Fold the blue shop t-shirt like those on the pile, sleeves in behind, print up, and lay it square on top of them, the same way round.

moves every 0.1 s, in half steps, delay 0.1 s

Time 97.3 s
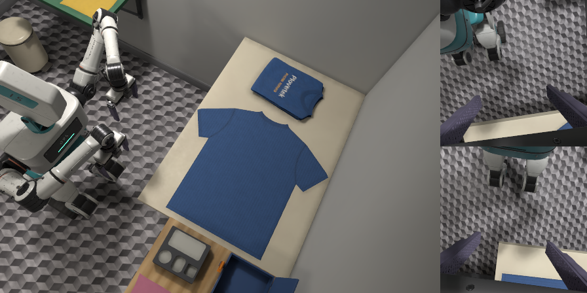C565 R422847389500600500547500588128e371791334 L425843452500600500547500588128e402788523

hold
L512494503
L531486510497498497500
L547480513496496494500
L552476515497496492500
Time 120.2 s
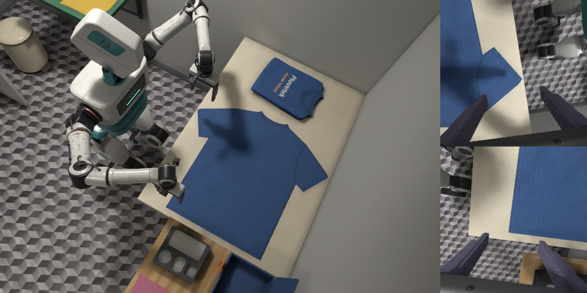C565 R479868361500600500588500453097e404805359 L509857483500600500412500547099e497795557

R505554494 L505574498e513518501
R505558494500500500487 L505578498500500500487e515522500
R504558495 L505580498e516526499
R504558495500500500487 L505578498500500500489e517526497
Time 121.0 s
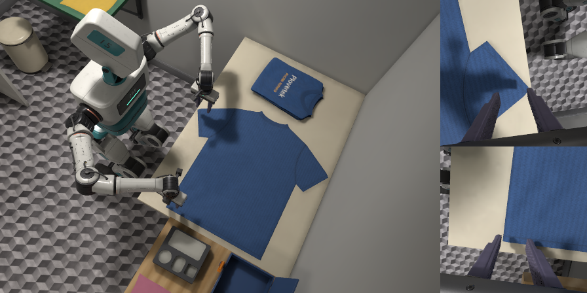C565 R481892359499600500588501453048e407814356 L511890482500600500412500547053e503805555

R504540495 L504556500e513522491
R502534496 L503546499e510518492
R501518498 L503526499e505508498
R500506500 Le501500498
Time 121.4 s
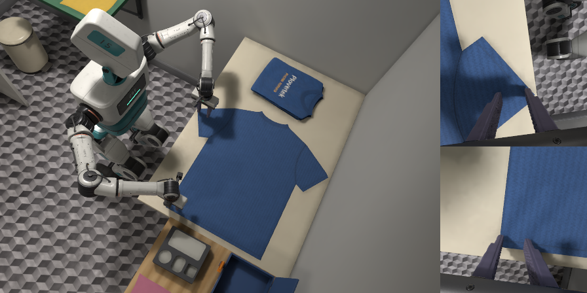C565 R482899358500600500588500453040e408817355 L512899482500600500412500547045e506809553

R500500500
hold
L500500500
R500502500 L500502500
R500504500 L500506500
R500506500 L500506500
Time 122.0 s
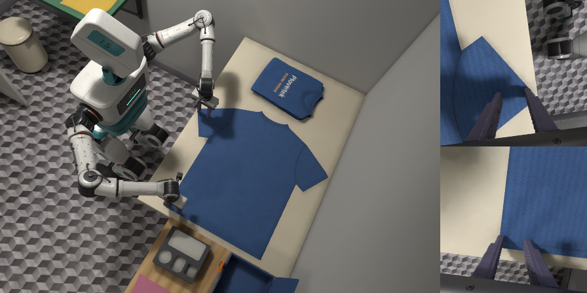C565 R482900358500600500588500453040e408817355 L512900482500600500412500547045e506809553

R500506500 L500506500
R500506500 L500506500
R500506500
R500506500
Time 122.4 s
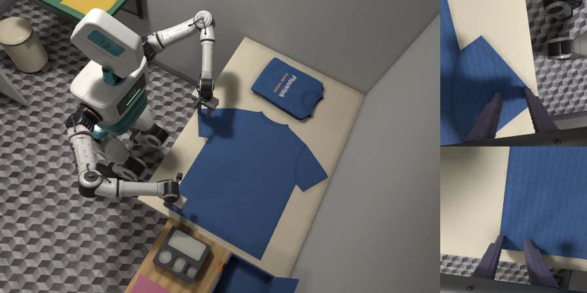C565 R482901358500600500588500453040e408818355 L512901482500600500412500547045e506809553

R500506500 L497502501
hold
R500504500 L500504500
R500504500
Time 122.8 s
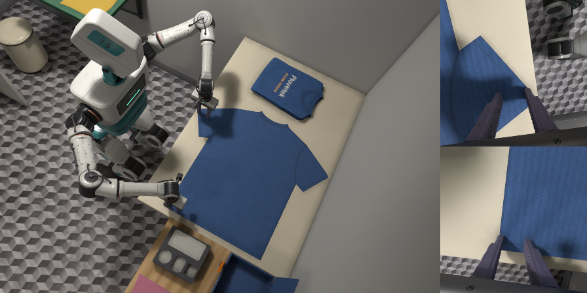C565 R482902358500600500588500453040e408818355 L512901482500600500412500547045e506809553

R500506500 L500504500
R500506500 L500506500
L500508500
R500504500 L500506500
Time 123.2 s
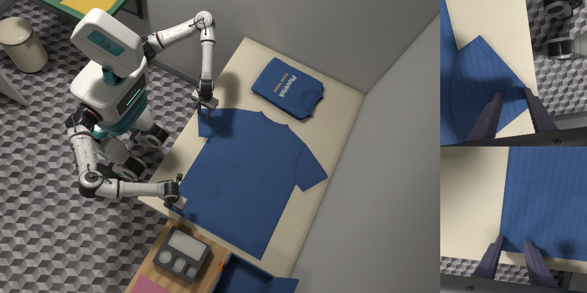C565 R482903358500600500588500453040e408818355 L512902482500600500412500547045e506810552

L500506500
hold
hold
R500504500499500502494 L500504500500500500493
hold
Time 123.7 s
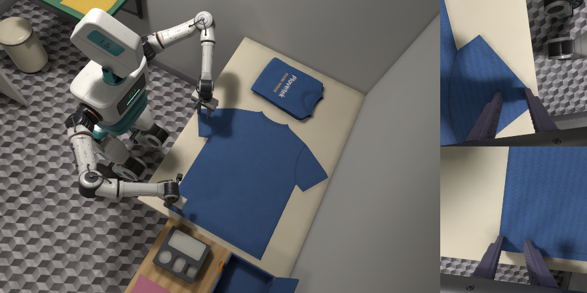C565 R482903358501600500588500453040e408818355 L512903482500600500412500547045e506810552

hold
R500506500 L500506500500500500504
hold
hold
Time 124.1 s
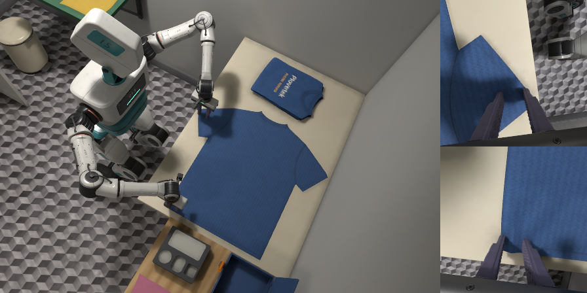C565 R482903358500600500588499453034e409818355 L512903482500600500412500547038e506810552

R499506502502500501495 L502504501500500500495
hold
L500506500500500500494
R497508501
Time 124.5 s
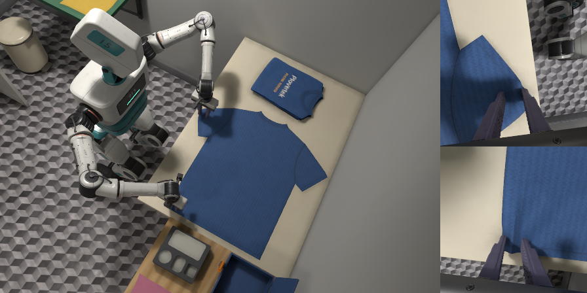C565 R482903358501600500588499453029e408818355 L512903482500600500412500547033e506810552

R497508501499500502495 L500506500500500500494
hold
R498508499502500501494 L500506500500500500494
hold
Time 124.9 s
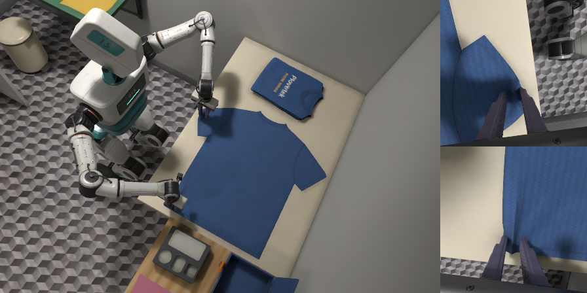C565 R482903358501600500588499453019e408818355 L512903482500600500412500547022e506810552

R497508501501500503495 L502506501500500500494
R497506501
R497506501501500503495 L500506500500500500494
hold
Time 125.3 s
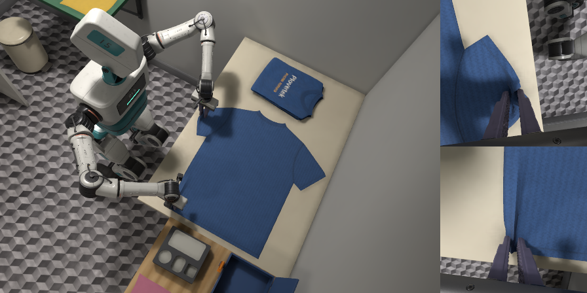C565 R482903358500600500588500453010e409818355 L512903482500600500412500547011e506810553

R500506500500500500497 L500506500500500500496
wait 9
R498508499
hold
R498506499 L502508501
hold
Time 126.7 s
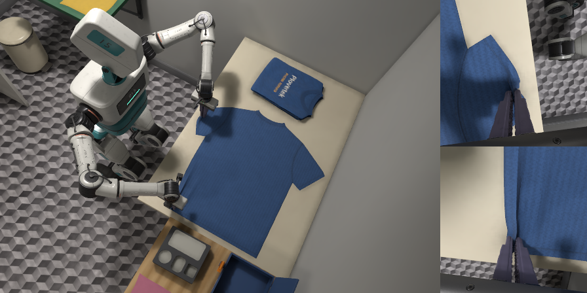C565 R482903358501600500588499453006e408818355 L512903482500600500412500547005e506810553

hold
L500506500
hold
R498508499
hold
hold
R498506499
L502508501
hold
hold
R500508500 L500506500
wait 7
L502508501
hold
L500506500
hold
hold
hold
hold
hold
R498510499
hold
R498508499
hold
L502508501
hold
L500506500
hold
hold
hold
hold
hold
R498510499
hold
hold
R498508499
hold
hold
R494502504 L497498503
R489498506 L490490507
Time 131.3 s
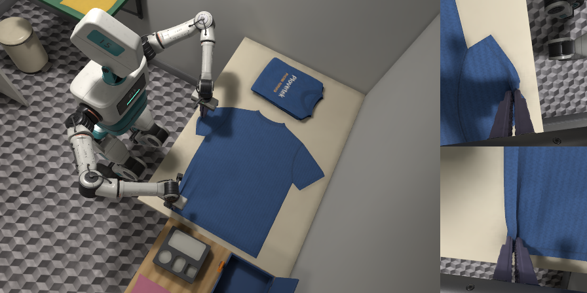C565 R482903358501600500588499453006e408818355 L512903482500600500412501547005e506810553

R483494508 L488484508500500500495
R480492511 L485482509
R479492512 L482482511
R477492511 L480482511
